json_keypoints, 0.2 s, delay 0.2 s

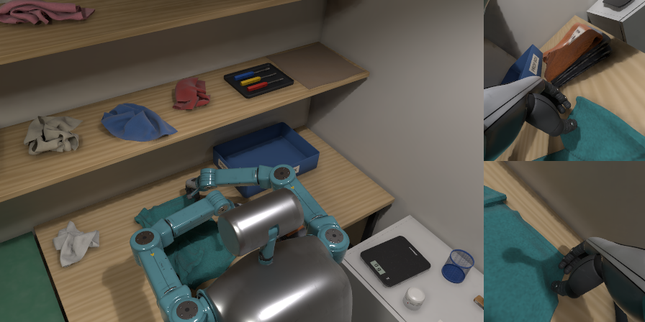R 700 -79 16, 0 0 -100, 100 0 0, 27, tips 15 26 124, 21 68 125, 4 67 125. L 464 -147 41, 0 1 -100, -27 96 1, 24, tips 15 -27 125, 22 -67 126, 4 -66 126. Base. Camera -444 472 1311, 63 -43 -65, -53 -84 4
{"right": {"points": [699.4, -79.1, 135.8, 676.4, -79.3, 15.8, 723.1, -79.3, 15.9], "thumb": [15.1, 26.2, 124.4], "index": [21.0, 68.4, 125.4], "middle": [4.2, 67.3, 125.4]}, "left": {"points": [463.4, -148.6, 161.3, 457.9, -126.0, 41.6, 469.6, -168.4, 41.1], "thumb": [15.1, -27.5, 124.6], "index": [21.7, -66.5, 125.6], "middle": [3.9, -66.5, 125.7]}, "base": [0.0, 0.0, 0.000]}

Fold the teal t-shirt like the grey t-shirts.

{"right": {"points": [699.2, -80.1, 131.8, 674.0, -80.3, 11.7, 724.7, -80.3, 11.8], "thumb": [15.1, 22.7, 125.1], "index": [21.9, 69.1, 125.6], "middle": [4.2, 67.8, 125.6]}, "left": {"points": [459.6, -149.1, 153.5, 453.9, -126.5, 33.7, 465.7, -169.0, 33.2], "thumb": [15.2, -27.3, 124.8], "index": [20.9, -66.2, 125.7], "middle": [3.8, -66.7, 125.8]}}
